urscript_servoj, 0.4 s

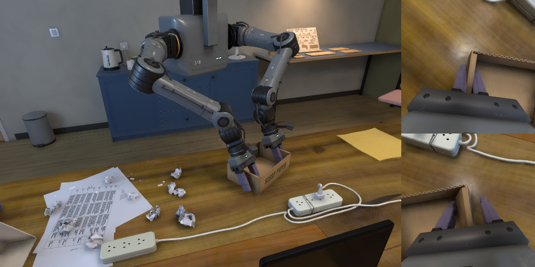R joints 84 42 -118 96 -36 -29 -50, 575 -221 30, 50 6 -86, 11 -99 -1, 55. L joints 89 -3 -126 79 -56 -23 0, 551 -5 28, 46 7 -88, 10 -99 -2, 13. Torso joints 392. Base. Camera 1053 -816 624, -71 54 -45, 63 78 -4
servoj([1.4612, 0.7314, -2.0510, 1.6813, -0.6237, -0.5012, -0.8763]) # right
rq_move(107) # right
servoj([1.5547, -0.0530, -2.1994, 1.3820, -0.9699, -0.3929, 0.0026]) # left
rq_move(219) # left
set_torso([0.392])
set_base([0.000, 0.000, 0.0000])

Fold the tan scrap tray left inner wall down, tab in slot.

servoj([1.4332, 0.7247, -2.0607, 1.6560, -0.5881, -0.5063, -0.9006]) # right
servoj([1.5396, -0.0679, -2.2136, 1.3635, -0.9790, -0.4008, 0.0058]) # left
rq_move(255) # left
set_torso([0.391])
set_base([0.000, 0.000, 0.0001])
